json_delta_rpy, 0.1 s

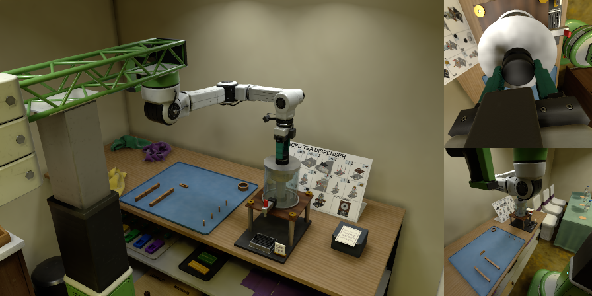R 600 -389 380, -1 1 -100, -100 0 1, 53. Base. Camera -749 -924 1073, 77 47 -42, 52 -86 -2

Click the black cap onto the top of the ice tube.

{"arm": {"position": {"x": 0.2, "y": 0.0, "z": 0.5}, "grip": 0.46}}
